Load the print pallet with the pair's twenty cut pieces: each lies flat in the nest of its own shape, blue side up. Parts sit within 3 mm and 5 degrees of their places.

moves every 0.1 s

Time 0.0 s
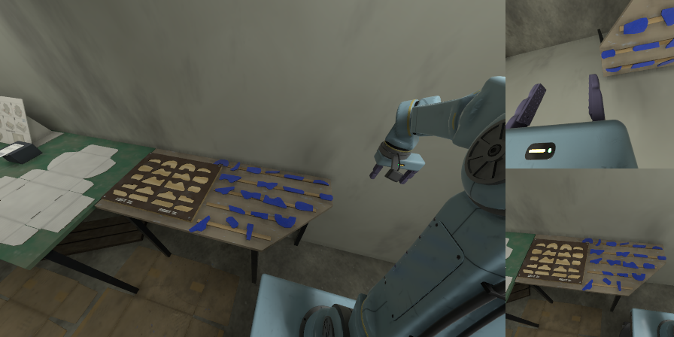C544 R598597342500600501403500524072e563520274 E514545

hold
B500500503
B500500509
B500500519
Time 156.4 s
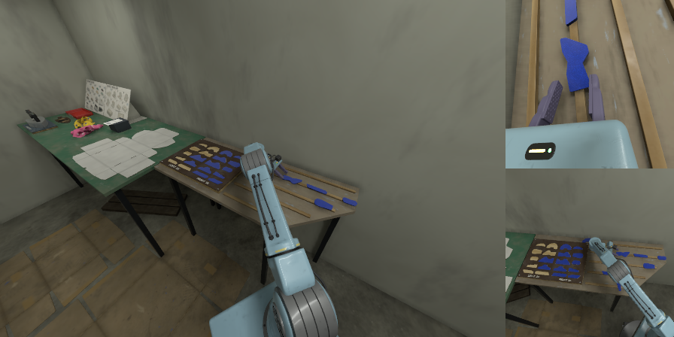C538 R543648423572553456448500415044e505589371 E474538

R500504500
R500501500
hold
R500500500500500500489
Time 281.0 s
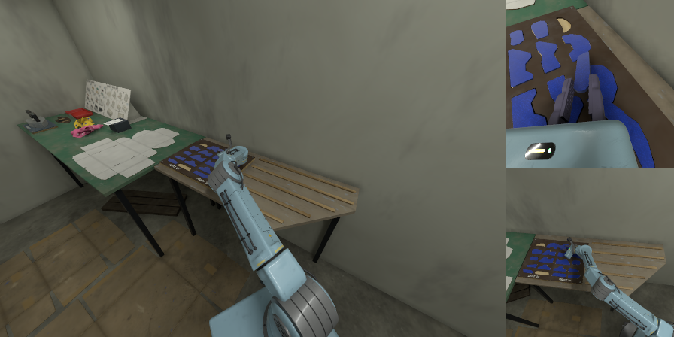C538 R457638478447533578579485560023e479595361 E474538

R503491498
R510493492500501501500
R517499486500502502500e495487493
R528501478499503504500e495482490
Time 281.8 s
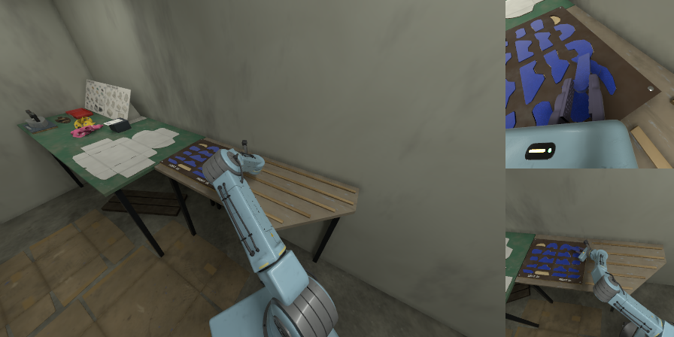C538 R481637459451528583585495552023e479580355 E474538

R537502471499504505500
R528502479500503504500
R518501486500502503500
R508501493
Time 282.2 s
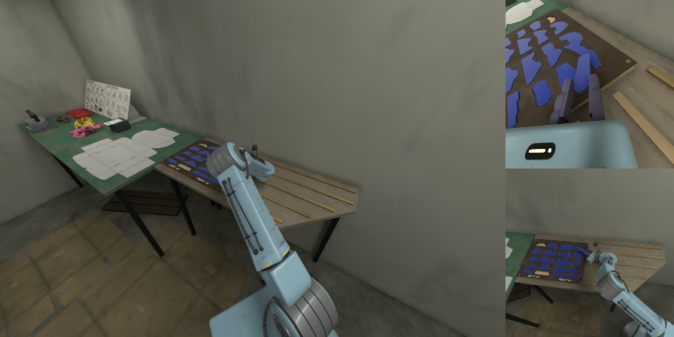C538 R492638451453526584587500549023e483573354 E474538

hold
hold
R501500500
R500500500
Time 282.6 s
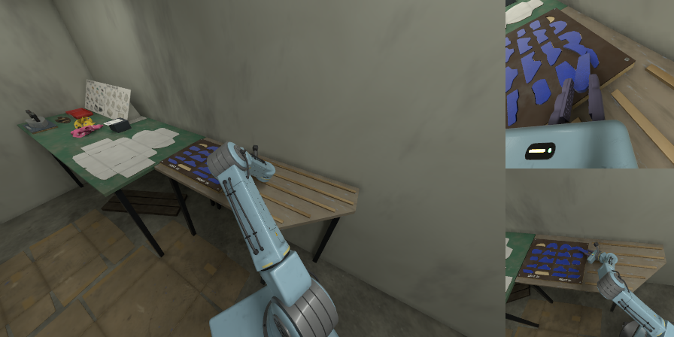C538 R492638451453526584587500549023e483573354 E474538

R497502499501504501500
R493505498502507501500
R493506499501506500500
R496504501500502500500
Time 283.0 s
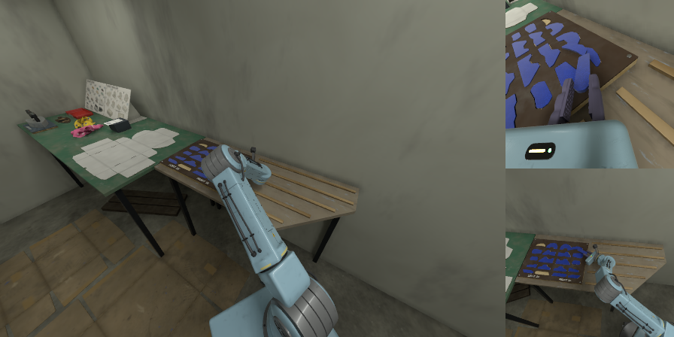C538 R490640450459525588591500542023e479575352 E474538

R496501503
R494501504
R492500506500498500500
R492500508500497500500
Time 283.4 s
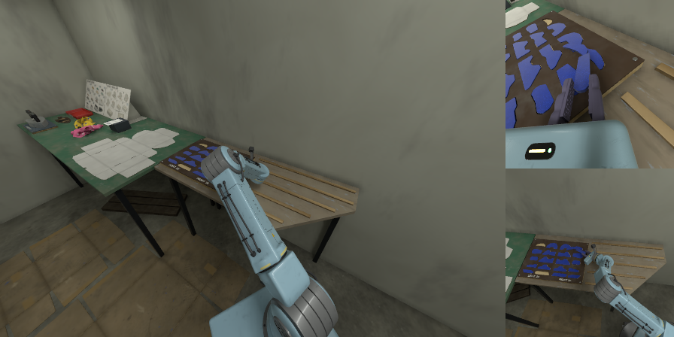C538 R487640452458525587590500544023e479576353 E474538

R494500508500497500500
R494500507500497500500
R496500505500497500500
R497500504
